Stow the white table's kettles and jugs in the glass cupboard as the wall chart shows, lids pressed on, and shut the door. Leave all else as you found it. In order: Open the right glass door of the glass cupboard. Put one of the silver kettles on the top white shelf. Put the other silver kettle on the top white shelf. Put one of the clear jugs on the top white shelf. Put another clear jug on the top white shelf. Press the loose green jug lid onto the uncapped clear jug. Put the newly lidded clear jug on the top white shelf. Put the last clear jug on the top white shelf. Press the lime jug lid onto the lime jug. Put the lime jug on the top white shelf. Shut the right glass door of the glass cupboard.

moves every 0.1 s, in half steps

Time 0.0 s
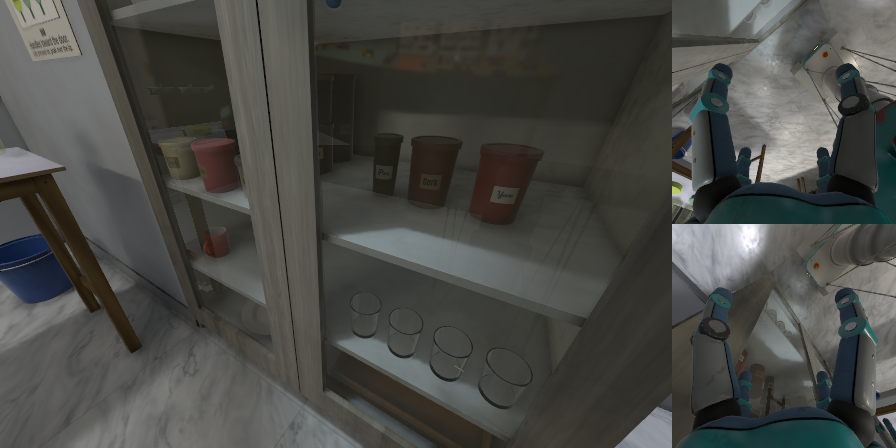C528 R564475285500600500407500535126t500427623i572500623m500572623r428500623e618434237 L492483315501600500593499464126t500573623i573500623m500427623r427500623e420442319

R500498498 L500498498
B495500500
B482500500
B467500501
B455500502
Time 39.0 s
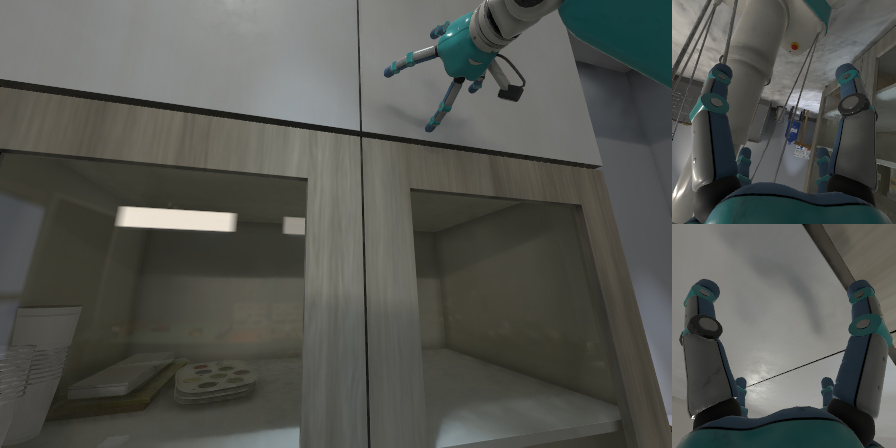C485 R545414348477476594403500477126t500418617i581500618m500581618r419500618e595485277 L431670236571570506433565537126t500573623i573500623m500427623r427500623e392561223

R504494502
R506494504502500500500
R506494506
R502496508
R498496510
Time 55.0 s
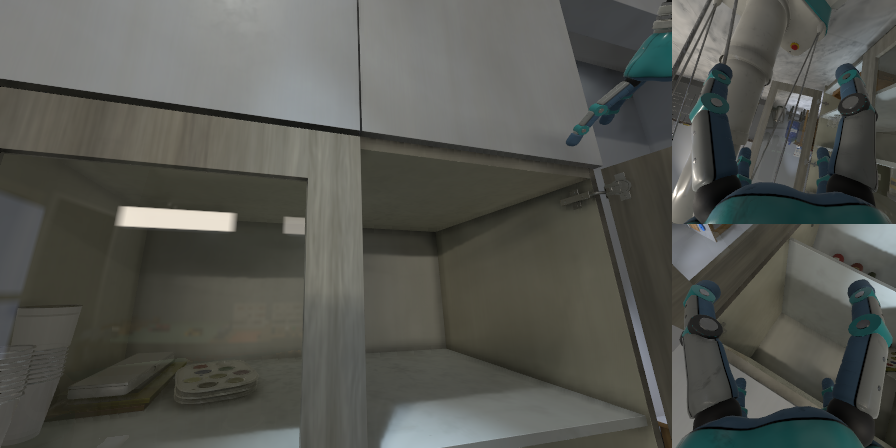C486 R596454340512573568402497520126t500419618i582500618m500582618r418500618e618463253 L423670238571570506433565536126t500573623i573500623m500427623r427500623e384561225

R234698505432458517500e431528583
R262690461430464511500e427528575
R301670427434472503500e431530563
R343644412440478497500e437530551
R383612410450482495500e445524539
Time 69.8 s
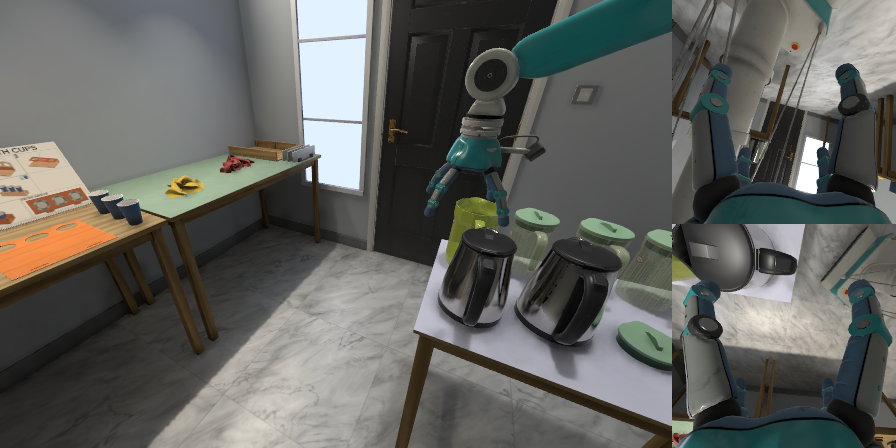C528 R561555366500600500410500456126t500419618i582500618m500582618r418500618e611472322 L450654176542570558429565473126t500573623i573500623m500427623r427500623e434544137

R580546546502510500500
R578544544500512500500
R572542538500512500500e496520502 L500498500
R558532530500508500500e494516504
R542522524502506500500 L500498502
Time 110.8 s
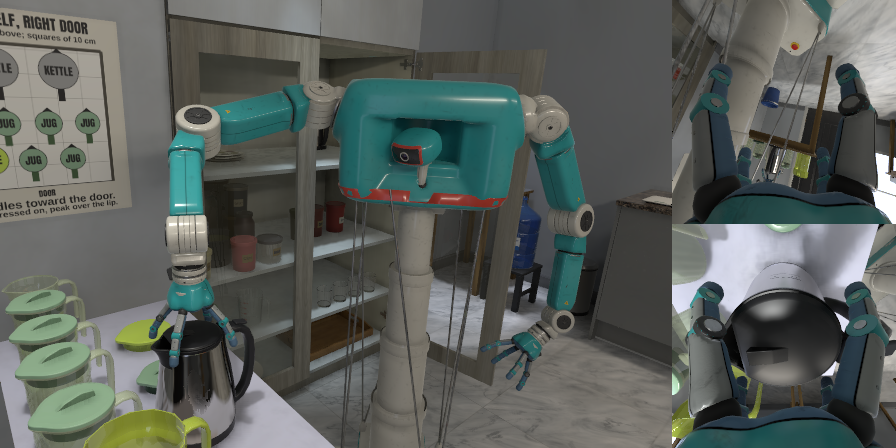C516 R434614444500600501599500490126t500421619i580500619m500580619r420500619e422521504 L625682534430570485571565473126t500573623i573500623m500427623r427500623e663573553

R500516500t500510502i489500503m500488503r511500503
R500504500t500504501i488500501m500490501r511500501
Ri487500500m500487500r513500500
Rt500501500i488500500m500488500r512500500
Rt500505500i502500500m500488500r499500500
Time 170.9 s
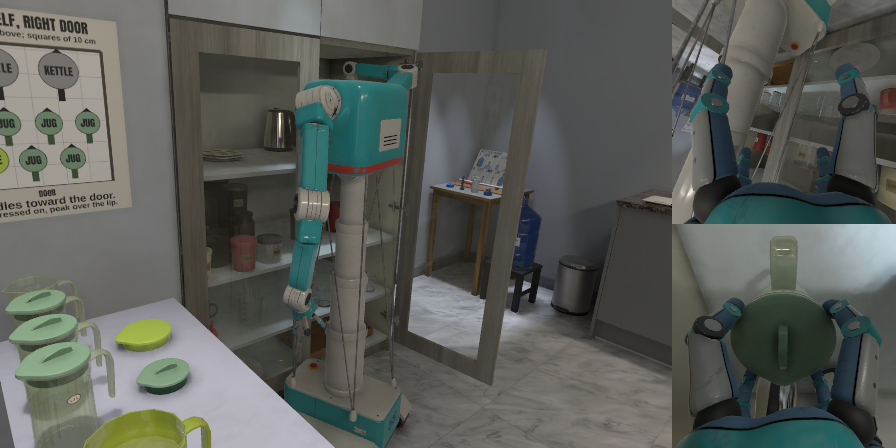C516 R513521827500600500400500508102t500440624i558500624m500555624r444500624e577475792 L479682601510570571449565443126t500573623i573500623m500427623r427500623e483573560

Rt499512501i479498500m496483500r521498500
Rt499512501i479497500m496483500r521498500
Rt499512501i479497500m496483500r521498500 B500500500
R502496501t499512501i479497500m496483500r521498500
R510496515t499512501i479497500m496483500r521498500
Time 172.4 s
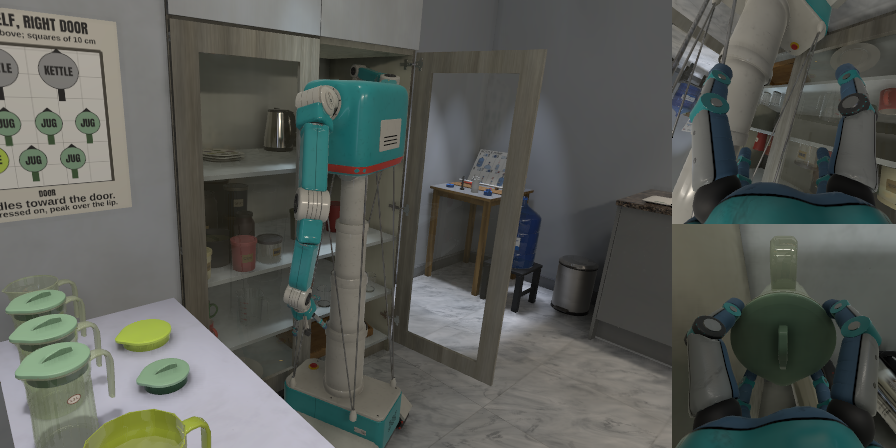C516 R522523865500600499400500508102t500440624i558500624m500555624r444500624e558485802 L479682601510570571450565443126t500573623i573500623m500427623r427500623e483573560

R474506527i479497500m496483500r521497500
R488508514t499512501i479497500m496483500r521497500
R496512507t499512501i479497500m496483500r521497500
R499514502t499512501i479497500m496483500r521497500
R500514500i479497500m496483500r521497500
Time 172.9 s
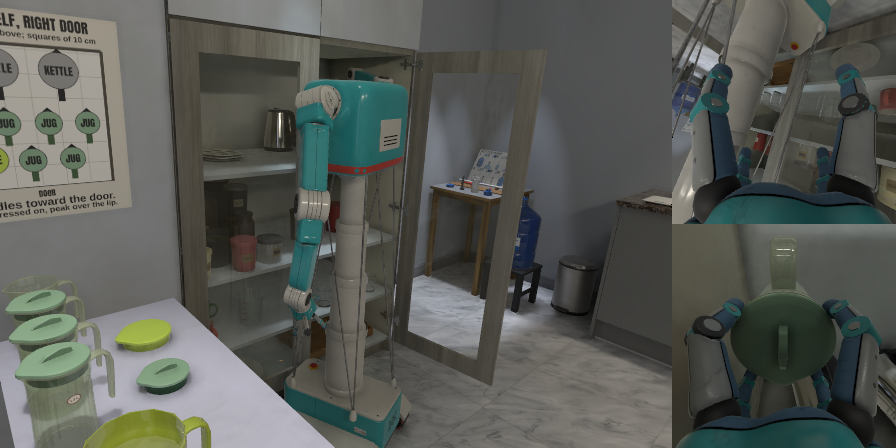C516 R519527868500600500400500508102t500440624i558500624m500555624r444500624e550488804 L479682601510570571450565443126t500573623i573500623m500427623r427500623e483573560

R500508500t499512502i479497500m496483500r521497500
Rt499512502i479497500m496483500r521497500
Rt499512501i480497500m496483500r521497500
Rt499512501i480497500m496483500r521497500
R500500500t499510501i483498500m497486500r518498500
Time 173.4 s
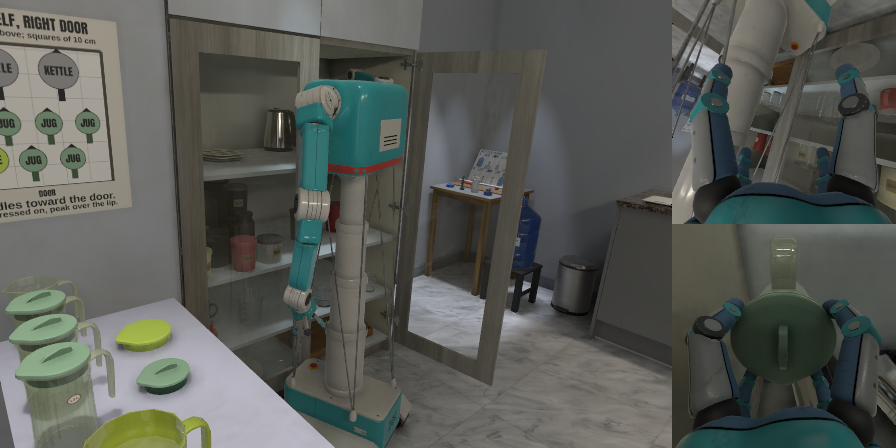C516 R519528868500600500400500508102t500440624i558500623m500555624r444500624e551488804 L479682601510570571450565443126t500573623i573500623m500427623r427500623e483573560

Rt500504501i493499501m499494501r507499501
Rt500499500i501500500m500501500r499500500
Rt500498500i502500500m500502500r498500500
Rt500497500i503500500m500503500r497500500
Rt500496500i503500500m500503500r497500500
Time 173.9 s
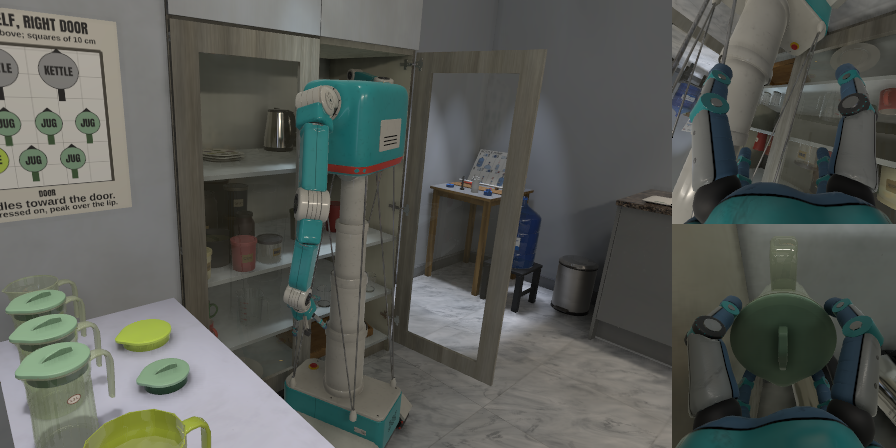C516 R519528868500600500400500508108t500437624i561500623m500558624r441500623e551488804 L479682601510570571450565443126t500573623i573500623m500427623r427500623e483573560

Rt500492499i509500500m500511500r490500500
Rt500494499
hold
Rr497500500
Rm500501500
hold
Rt500501500
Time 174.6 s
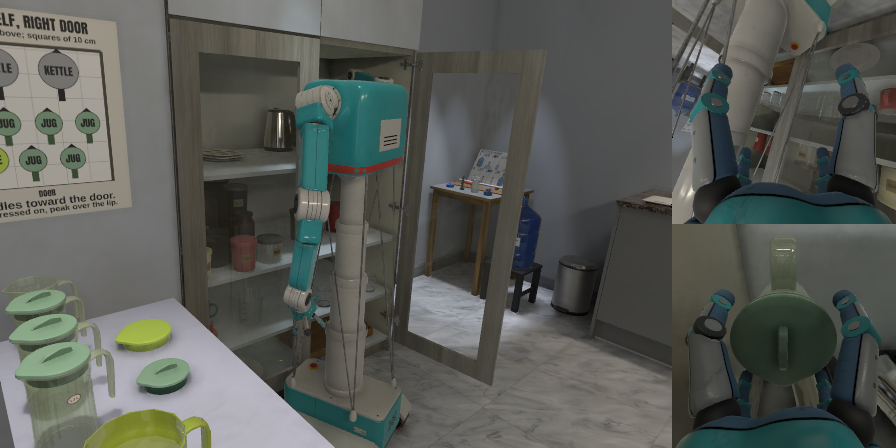C516 R519528868500600500400500508126t500430623i570500623m500569624r430500623e551488804 L479682601510570571450565443126t500573623i573500623m500427623r427500623e483573560

R503490499505500503500
R505482496511500508500
R506476492514500512500
R508474489513500514500
R517478473514500512500
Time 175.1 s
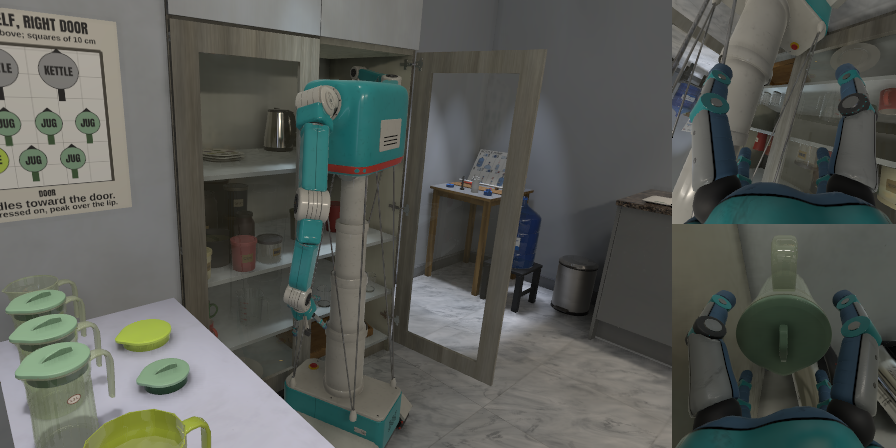C516 R520524867492599509401492508125t500431623i570500623m500569624r430500624e561485801 L479682601510570571450565443126t500573623i573500623m500427623r427500623e483573560

R525484448512500511500
R512490421
R485496404497498501500
R467500404495498497500
R462500413494500495500
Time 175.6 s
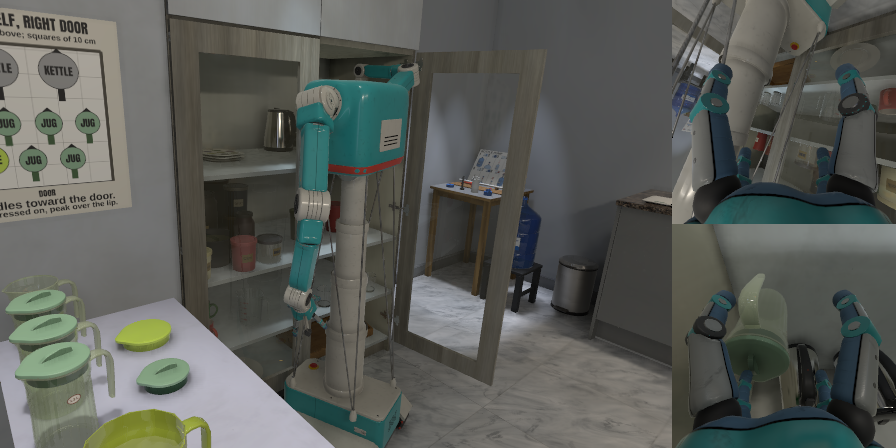C516 R520522847489598513401488507125t500431623i570500623m500569624r430500624e578473790 L479682601510570571450565443126t500573623i573500623m500427623r427500623e483573560

R472498429
R481498445496500498500
R490498468e504504500
R497498489
hold
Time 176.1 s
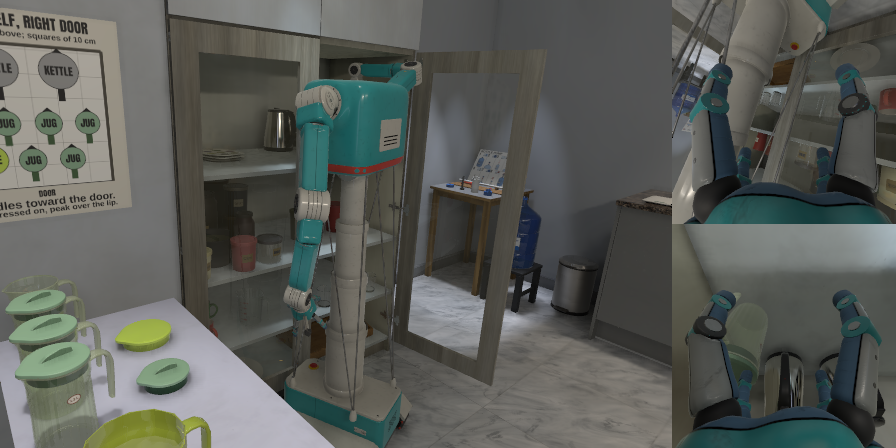C516 R515522835491599511401490507125t500431623i570500623m500569624r430500624e580472788 L479682601510570571450565443126t500573623i573500623m500427623r427500623e483573560

hold
hold
hold
R500498500
hold
hold
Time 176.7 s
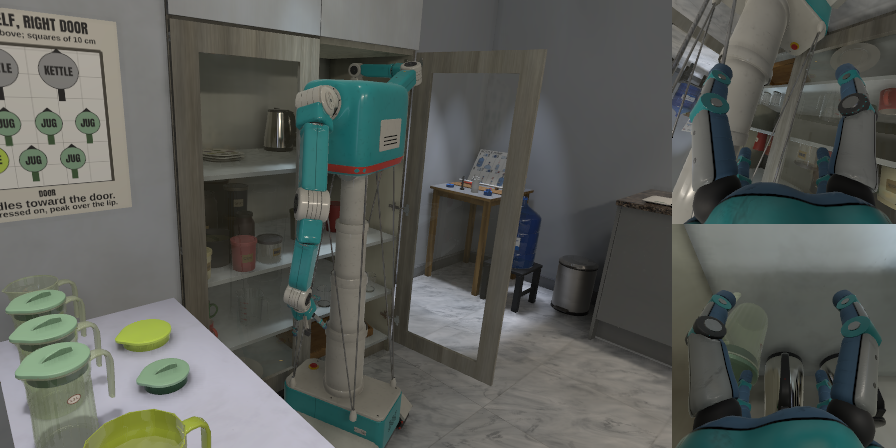C516 R515522835491599511401490507125t500431623i570500623m500569624r430500624e580472788 L479682601510570571450565443126t500573623i573500623m500427623r427500623e483573561

hold
B499500501
B494500507
B486500516
B477500528
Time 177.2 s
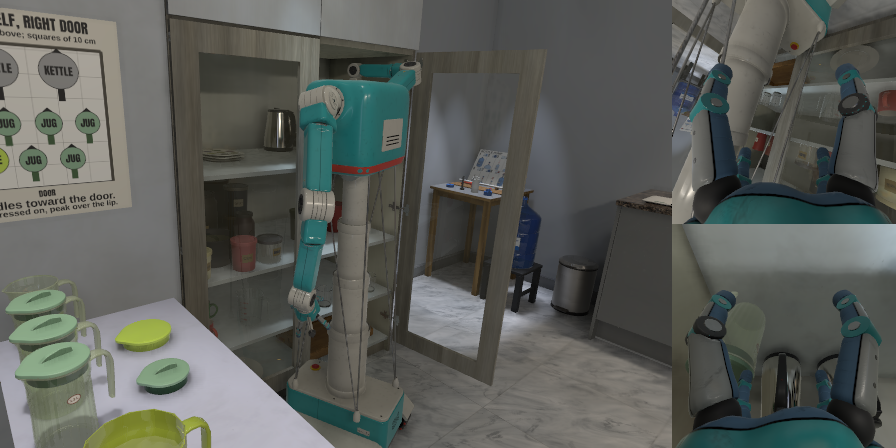C516 R514522834491599510401490505125t500431623i570500623m500569624r430500624e581472788 L483682599508570571451565442126t500573623i573500623m500427623r427500623e487573559

L506498497 B469500538
R506496497 B461500549
B454500559
R496498500 L500498500 B448499570
R500498500500498500500 B442498579
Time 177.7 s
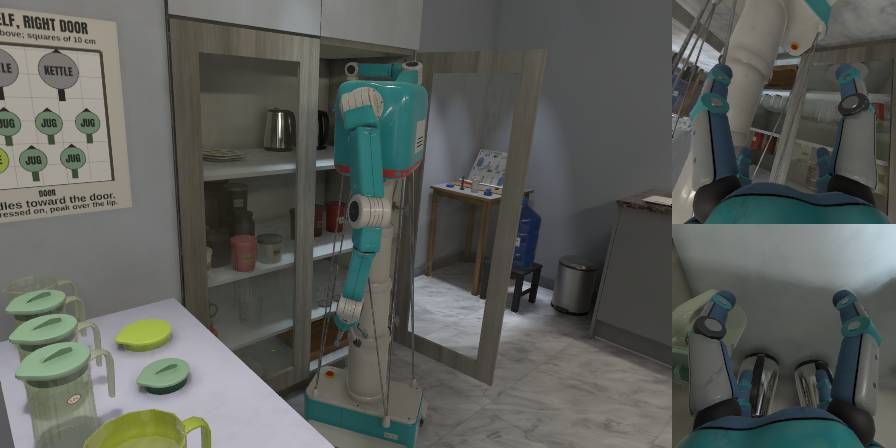C516 R508522823489599509401490489125t500431623i570500623m500569624r430500624e582472788 L517682586497570571461565435126t500573623i573500623m500427623r427500623e523573548

R502498501 B437498586
B433498592
L501498499 B431497600
R499498499 B429496605
L501498501500498500500 B428495607
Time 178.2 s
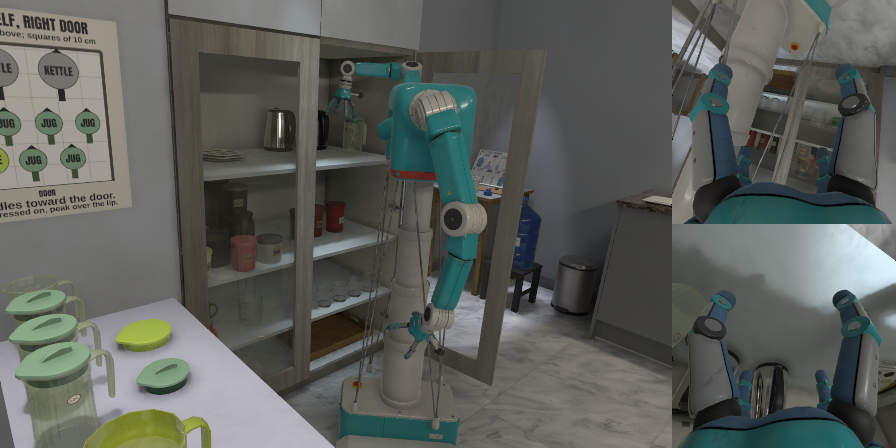C516 R501522805487599506407490465125t500431623i570500623m500569624r430500624e580472789 L565682576480570569477565427126t500573623i573500623m500427623r427500623e585573541

B428494606
B429494603
B431493599
B434492592
L501496502 B439493583
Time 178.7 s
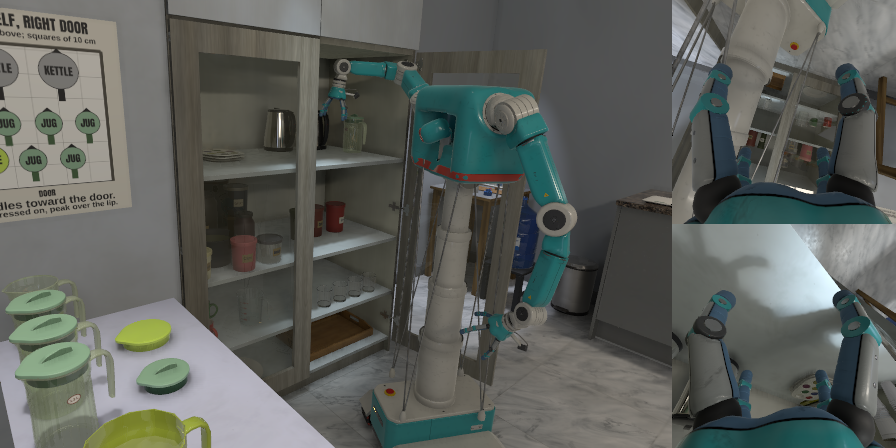C516 R493522776486599502423490437125t500431623i570500623m500569624r430500624e573472787 L628682582458570558503565424126t500573623i573500623m500427623r427500623e653573553

B445493572
L497498499 B451493562
R498498499 B458493549
L496498501500502500500 B467493533
R499500506 B476493519
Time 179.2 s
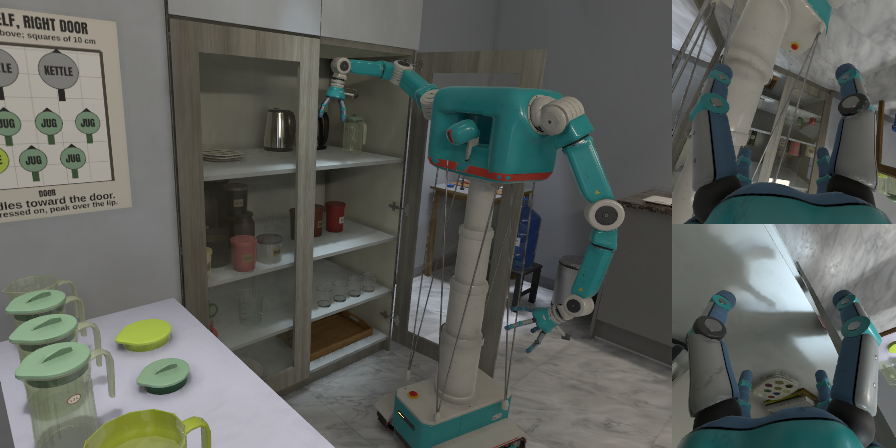C516 R492522757486599499437490423125t500431623i570500623m500569624r430500624e567472783 L662682593448570549517565426126t500573623i573500623m500427623r427500623e697573572

R498500500 B484493507
R498498498500502500500 L498498496 B492492497
hold
R496500500
hold
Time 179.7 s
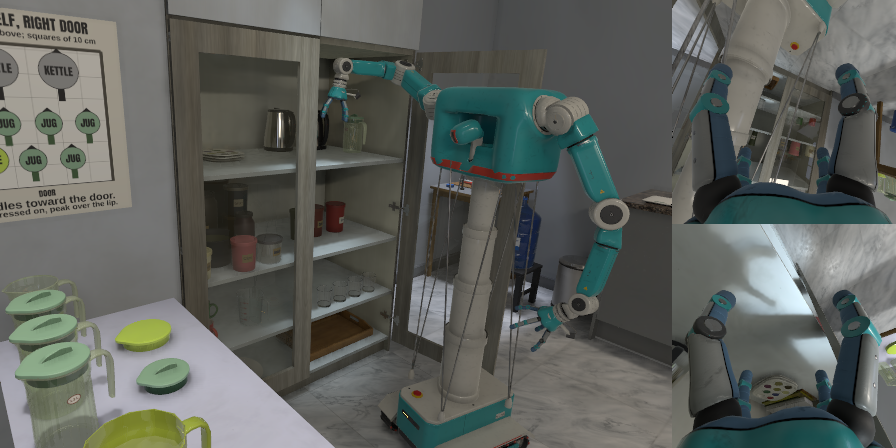C516 R494522757486599499438490422125t500431623i570500623m500569624r430500624e570472784 L667682595447570548518565426126t500573623i573500623m500427623r427500623e702573575

hold
L500498500
hold
hold
hold
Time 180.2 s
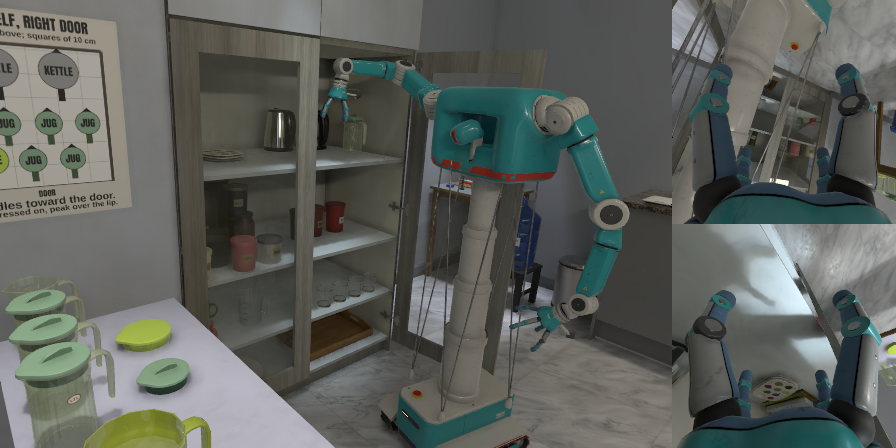C516 R494522757486599499438490423125t500431623i570500623m500569624r430500624e570472784 L666682595447570548518565426126t500573623i573500623m500427623r427500623e702573575

R513498478 B500500500
R531498458500500498500
R549496440
R555498425500502498500
R556500415500502496500
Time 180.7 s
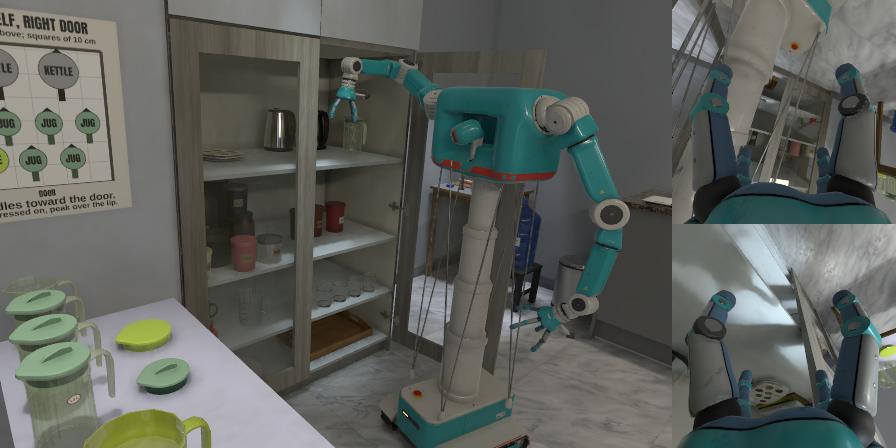C516 R504522745487599499437491423125t500431623i570500623m500569624r430500624e573471784 L667682595447570548518565426126t500573623i573500623m500427623r427500623e702573575

R558500414
R562498416500500496500
R562498416
R558498412500502496500
R553498409
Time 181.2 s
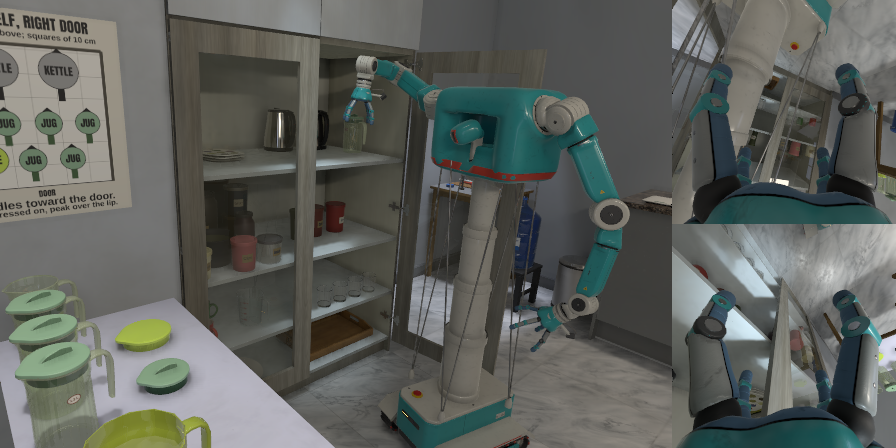C516 R521522720490600499436493424125t500431623i570500623m500569624r430500624e566473783 L666682595447570548518565426126t500573623i573500623m500427623r427500623e702573575

R547498408500502496500
R543498406e405540451
R539498405500502496500
R536498401
R530500400500502496500
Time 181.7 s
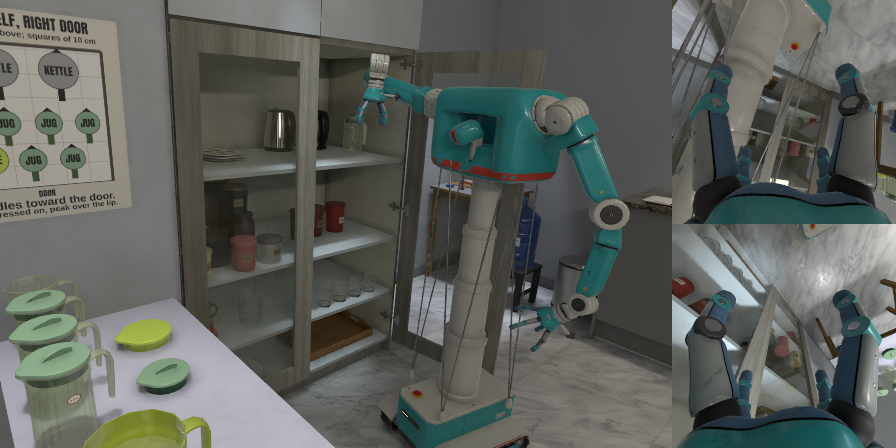C516 R532522694493600500435495424125t500431623i570500623m500569624r430500624e540484768 L666682595447570548518565426126t500573623i573500623m500427623r427500623e702573575

R524498398498502496500
R518498397498502496500e434512391
R516498395e453488391
R509498394500500496500e465482391
R505496395e473490391
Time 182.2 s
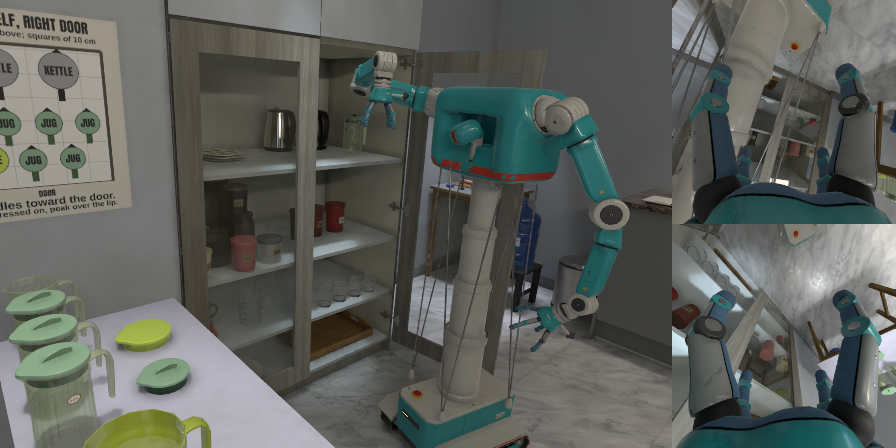C516 R536522666496600500434498425125t500431623i570500623m500569624r430500624e524485738 L666682595447570548518565426126t500573623i573500623m500427623r427500623e702573575

R502498397500502496500e484484397
R500498397e492482402
R501496395498500498500e498490400
R501496395498500498500
R500496401500502498500
